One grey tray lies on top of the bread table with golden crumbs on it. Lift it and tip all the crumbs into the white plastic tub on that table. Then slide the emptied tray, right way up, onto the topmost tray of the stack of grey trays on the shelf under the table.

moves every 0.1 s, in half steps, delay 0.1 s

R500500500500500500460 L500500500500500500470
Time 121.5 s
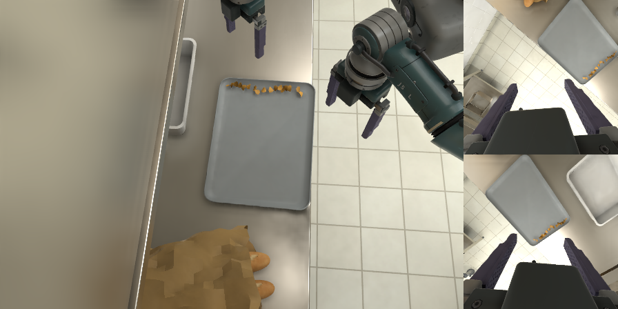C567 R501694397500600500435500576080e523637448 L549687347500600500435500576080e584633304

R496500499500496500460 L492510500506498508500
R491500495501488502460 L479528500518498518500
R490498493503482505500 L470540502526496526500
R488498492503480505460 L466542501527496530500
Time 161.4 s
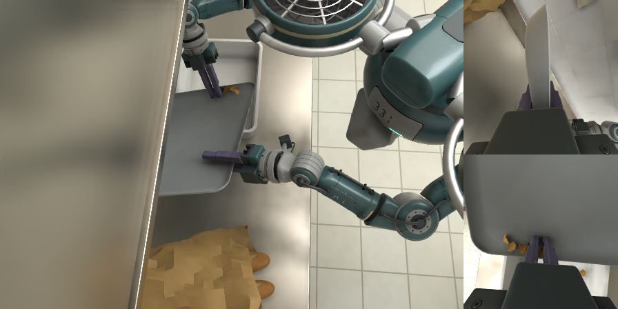C567 R480759404526587458405530503007e517710447 L478730345412539527474412540018e581716307

R499492526
R498494524
R500498523502500499500
R501502521
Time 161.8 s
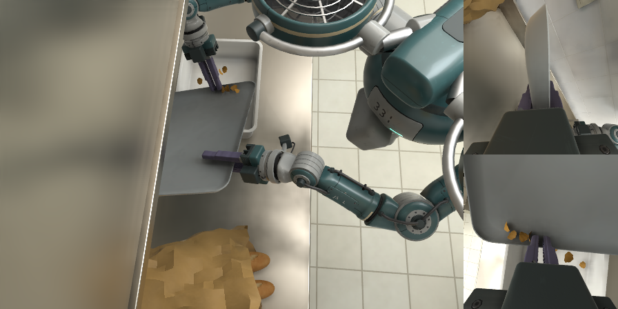C567 R480758409525587458405530503007e518708449 L478730345412539527474412540018e581716307

R503502520
R497490516
R493476509
R492480503
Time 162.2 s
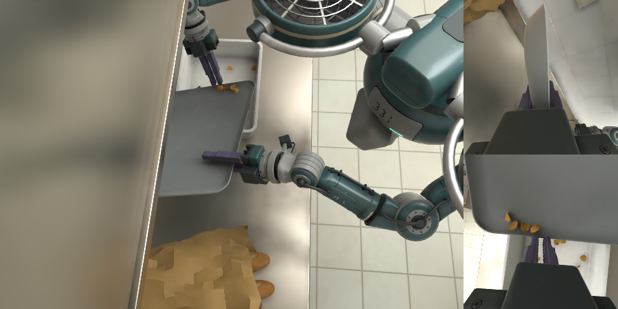C567 R480757413526587458405530504007e519707451 L478729345412539527474412539018e581716307

R498492501
hold
hold
hold
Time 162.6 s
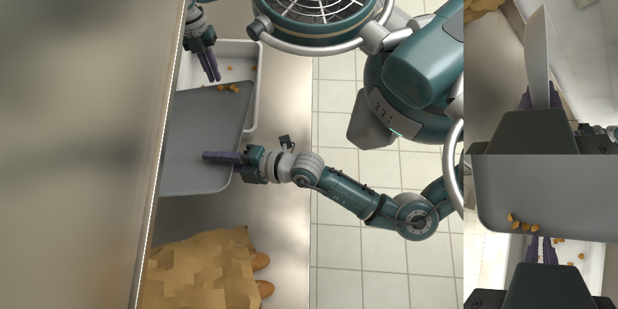C567 R480755413526587458405530504007e518706450 L478729345412538527474412539018e581716307

R496492478501500502500 L487502498503498503500
R496482455503500503500 L475506496504498505500
R496476442503498503500 L469508496506498504500
R497482444503498503500 L473506497506500504500
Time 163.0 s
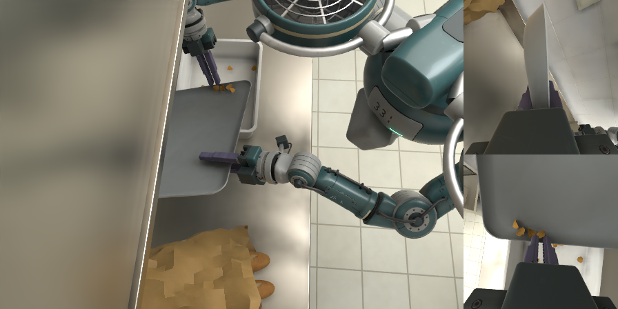C567 R479753409525588459404529504007e517707449 L475730345411537527474411538018e580716309

R503508454 L482504498
R509536471
R511540502
R507524525
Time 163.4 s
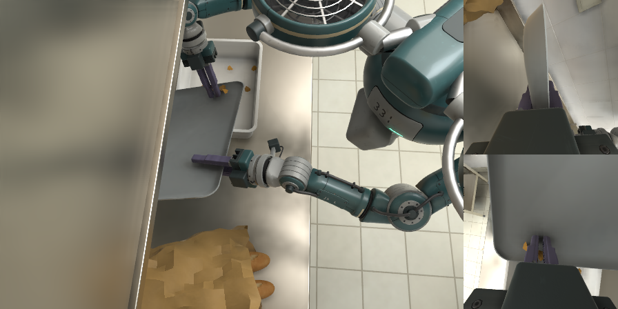C567 R480754400524589461404527503007e516710445 L472732344411536527475411537018e578715312

R504510535 L498494501
R501502527
R499494526
R497490527
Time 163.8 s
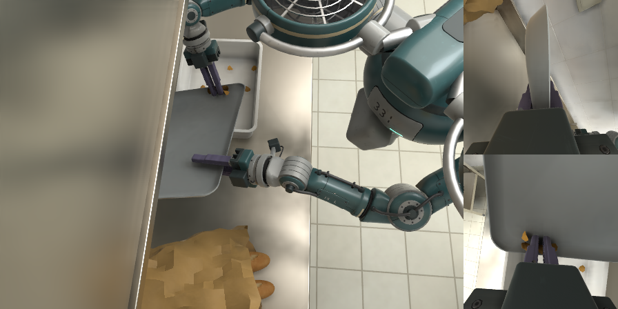C567 R481758405524589461404527503007e518709449 L472732344411536527475411537018e578715312

R499494526
R501500521e507480513
R501504521
R501502521
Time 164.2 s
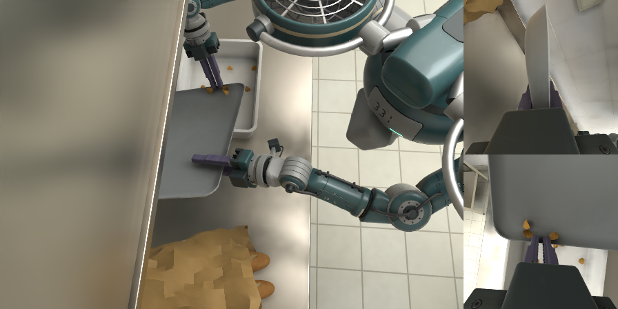C567 R481756410524589461404527503007e519705452 L472732344411536527475411537018e578715312

R497488514
R494474508
R494478502
hold
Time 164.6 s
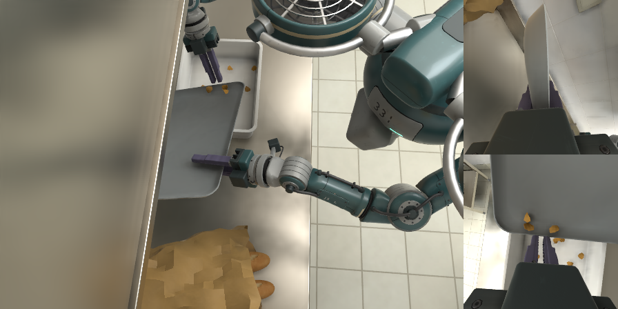C567 R480754413524589461404527503007e519703452 L472732344411536527475410537018e578715312

hold
hold
R494494466497502499500 L511494502501500502500
R488488432 L524490502500498500500
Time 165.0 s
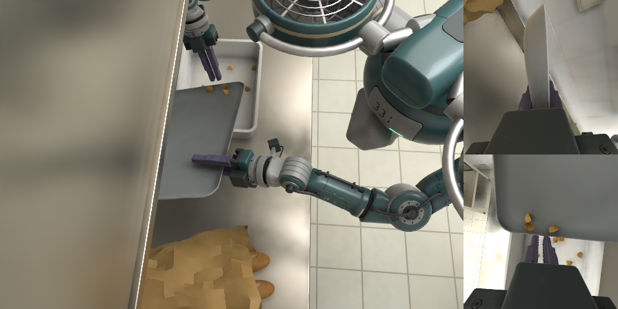C567 R480753413524589461404527503007e519703452 L472732344411536527475411537018e578715312

R492500424497500499500 L523490500
R503528450
R511540483
R509530514
